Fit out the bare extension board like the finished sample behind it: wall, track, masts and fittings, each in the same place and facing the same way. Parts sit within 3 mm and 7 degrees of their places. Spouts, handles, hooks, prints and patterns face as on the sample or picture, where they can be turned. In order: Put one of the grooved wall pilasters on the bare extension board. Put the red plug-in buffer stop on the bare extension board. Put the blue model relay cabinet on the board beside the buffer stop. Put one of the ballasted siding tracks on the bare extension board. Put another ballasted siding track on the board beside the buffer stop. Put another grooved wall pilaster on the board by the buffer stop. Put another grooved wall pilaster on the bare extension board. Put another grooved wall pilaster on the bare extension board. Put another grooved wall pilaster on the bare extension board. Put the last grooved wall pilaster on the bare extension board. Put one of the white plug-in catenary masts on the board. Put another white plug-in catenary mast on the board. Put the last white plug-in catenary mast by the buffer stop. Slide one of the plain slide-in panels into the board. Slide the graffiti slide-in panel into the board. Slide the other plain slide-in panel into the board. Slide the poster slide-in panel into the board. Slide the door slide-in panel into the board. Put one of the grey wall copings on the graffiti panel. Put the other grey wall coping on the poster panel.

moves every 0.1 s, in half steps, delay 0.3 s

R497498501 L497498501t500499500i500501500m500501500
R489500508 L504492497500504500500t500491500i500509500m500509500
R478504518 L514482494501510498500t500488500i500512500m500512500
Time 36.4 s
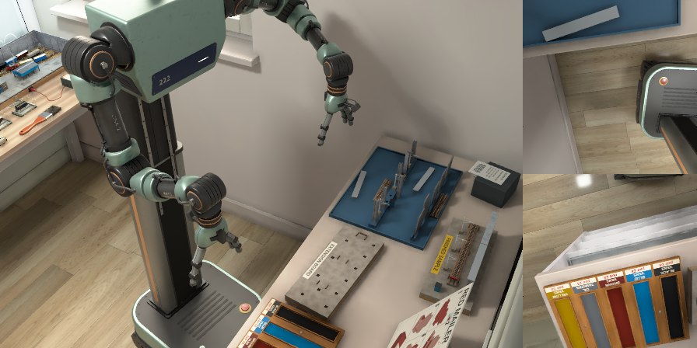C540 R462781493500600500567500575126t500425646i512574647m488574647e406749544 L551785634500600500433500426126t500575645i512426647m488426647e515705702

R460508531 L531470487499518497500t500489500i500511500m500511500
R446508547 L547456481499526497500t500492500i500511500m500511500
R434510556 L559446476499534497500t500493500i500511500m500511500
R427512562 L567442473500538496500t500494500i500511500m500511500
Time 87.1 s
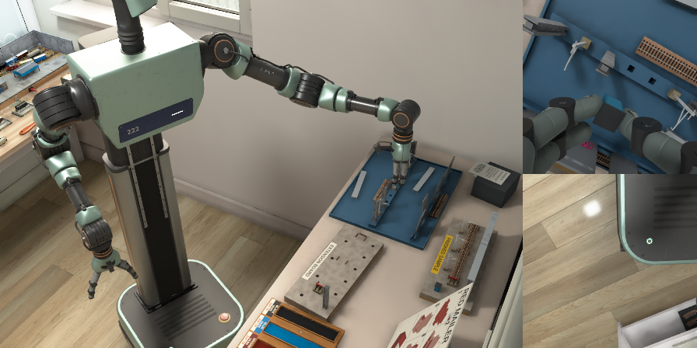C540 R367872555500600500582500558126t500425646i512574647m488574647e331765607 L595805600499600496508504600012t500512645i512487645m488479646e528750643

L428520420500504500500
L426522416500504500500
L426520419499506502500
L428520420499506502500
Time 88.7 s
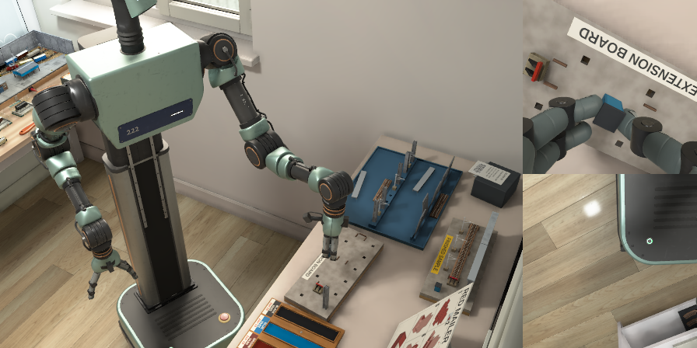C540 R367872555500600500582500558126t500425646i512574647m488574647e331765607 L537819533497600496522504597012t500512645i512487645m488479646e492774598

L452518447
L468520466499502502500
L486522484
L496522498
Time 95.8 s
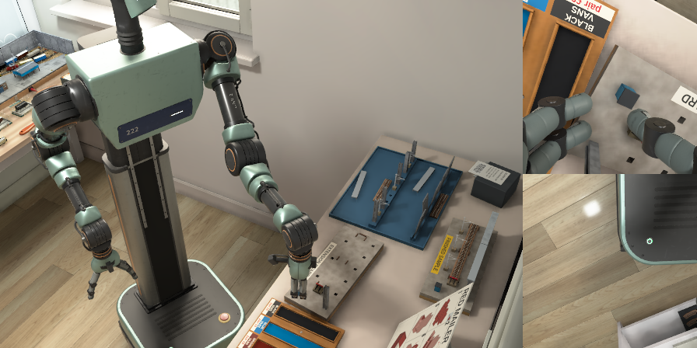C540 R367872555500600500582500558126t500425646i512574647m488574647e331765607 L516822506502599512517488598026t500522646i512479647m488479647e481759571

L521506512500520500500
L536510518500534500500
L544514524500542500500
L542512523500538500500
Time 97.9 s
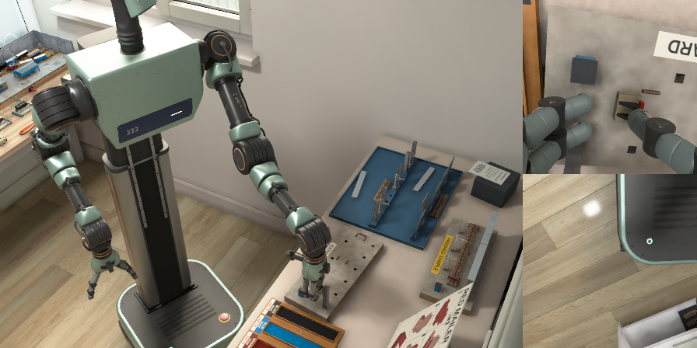C540 R367872555500600500582500558126t500425646i512574647m488574647e331765607 L527831511506599511550488586026t500522646i512479647m488479647e486760574

Lt500501500
L501502503m500500499
L500492504
L500476504
L499462502498500499500
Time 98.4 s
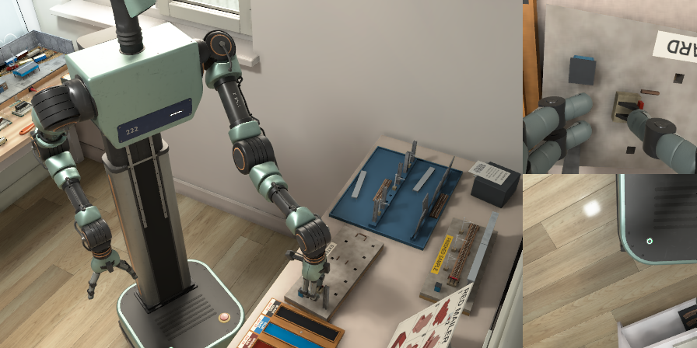C540 R367872555500600500582500558126t500425646i512574647m488574647e331765607 L527831512506599511549488586026t500522645i512479647m488479647e487760574

L497460501
L496464503
L499478502
hold
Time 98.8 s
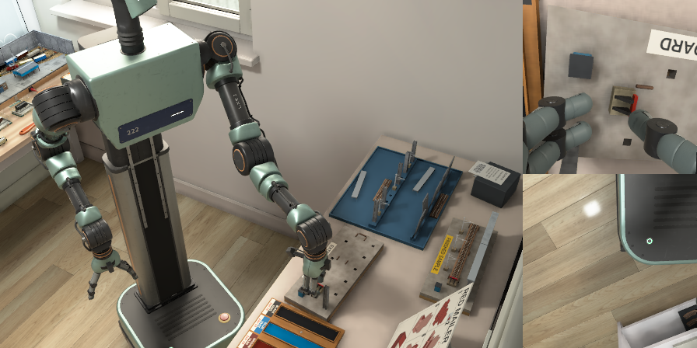C540 R367872555500600500582500558126t500425646i512574647m488574647e331765607 L528827512506599510550488586026t500522645i512479647m488479646e486761575

hold
hold
L499486502t500505500i500495499m500495500
L499472502t500513500i500487499m500487500
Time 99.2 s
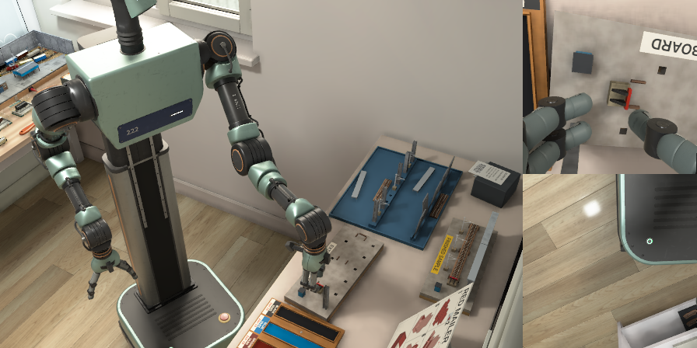C540 R367872555500600500582500558126t500425646i512574647m488574647e331765607 L527822512506599510550488586026t500522645i512479647m488479646e485762575

L499454502t500520500i500479500m500479500
L499444502t500525500i500474500m500474500
L497438501t500527500i500472500m500472500
L497438501t500528500i500472500m500474500
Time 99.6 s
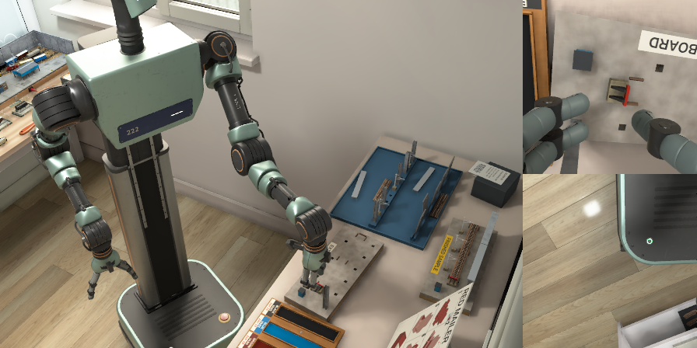C540 R367872555500600500582500558126t500425646i512574647m488574647e331765607 L527820512506599510550488586036t500527645i512475646m488475646e485762575

L499454502t500523501i500478501m500475500
L499468502i500486500
L499484502t500507499i500492499
Lt500504499
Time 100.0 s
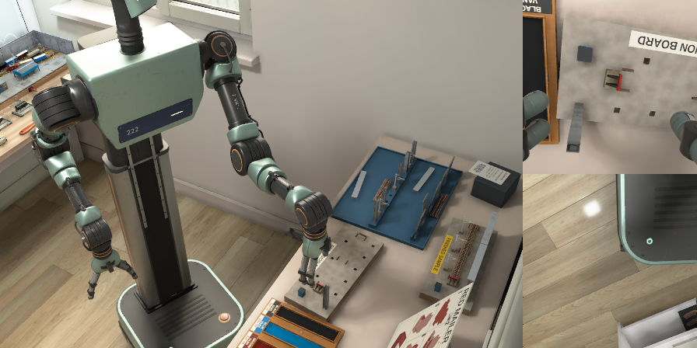C540 R367872555500600500582500558126t500425646i512574647m488574647e331765607 L527806512506599510550488586108t500563646i512438647m488439647e485760574

Lt500502499
hold
Li500499500
B505506500
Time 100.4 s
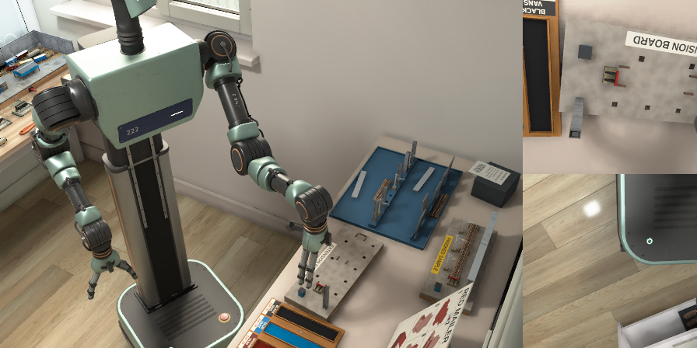C540 R367872555500600500582500558126t500425646i512574647m488574647e331765607 L527803512506599510550488586126t500574646i512427647m488426647e485760574

B513517500
B522530500
B529540501
B534546501
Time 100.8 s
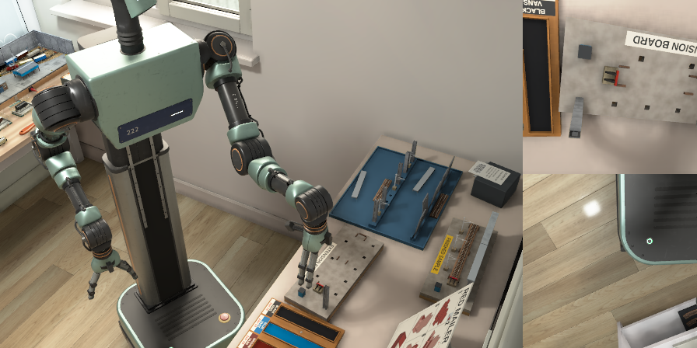C540 R368872555500600500582500558126t500425646i512574647m488574647e332765607 L528803512506599510550488586126t500575646i512426646m488426647e486760573

B536547501
B533544500
B528537500
B521529500
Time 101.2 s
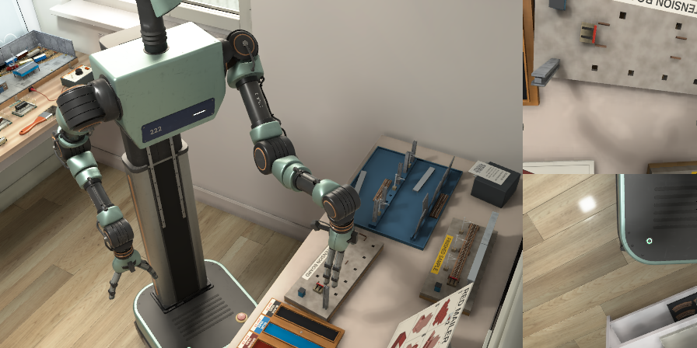C540 R391872554500600500581500558126t500425646i512574647m488574647e358765606 L552804511506599510549488586126t500575646i512426647m488426647e512760573

B513517501
hold
hold
hold
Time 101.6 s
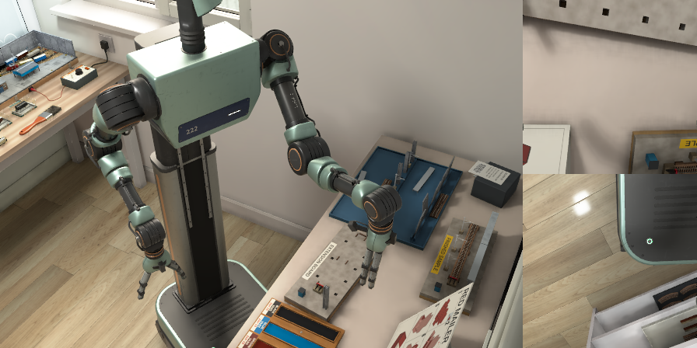C540 R409872553499600500581501558126t500425646i512574647m488574647e372765605 L569804511506599510549488586126t500575646i512426647m488426647e525760572

hold
hold
hold
hold
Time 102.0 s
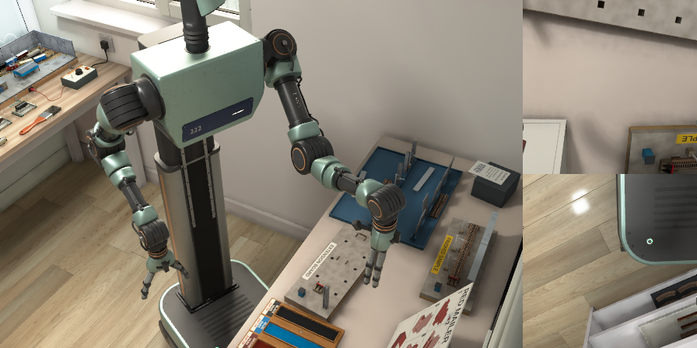C540 R409872553500600500581500558126t500425646i512574647m488574647e374765605 L569803511506599510549488586126t500575646i512426647m488426647e527760572

hold
hold
hold
L509500513498488499500
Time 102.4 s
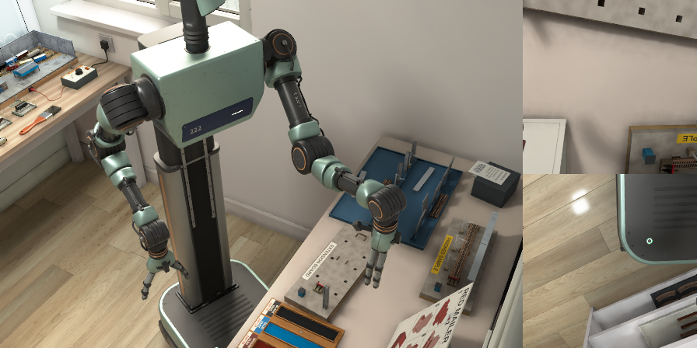C540 R410872553500600500581500558126t500425646i512574647m488574647e374765605 L571804511506599510549488586126t500575646i512426647m488426647e528760572

L522502529496474498500
L534506548497458496500
L543508562496448496500
L552508571494438495500
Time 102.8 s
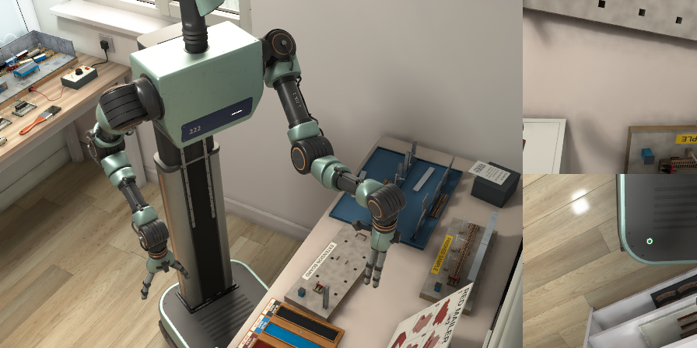C540 R410872553500600500581500558126t500425646i512574647m488574647e374765605 L571803511506599510547488588126t500575646i512426647m488426647e528760573

L553508573493432496500
L555508574495430497500
L554510576496430496500
L554508576496432496500
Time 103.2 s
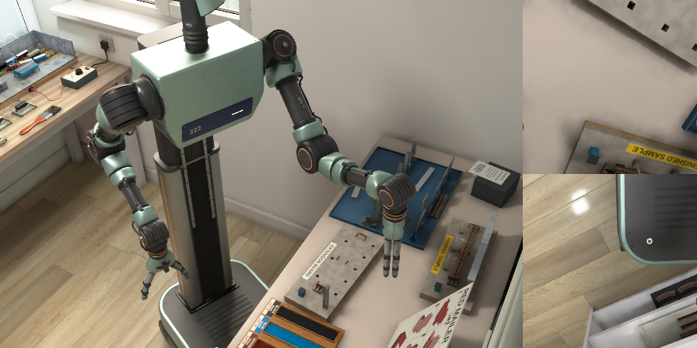C540 R410872553500600500581500558126t500425646i512574647m488574647e374765605 L580805523506599509511491599126t500575646i512426647m488426647e533766582

L554508576495430497500
L557508575495430497500
L553510573495432497500
L555508574496430496500
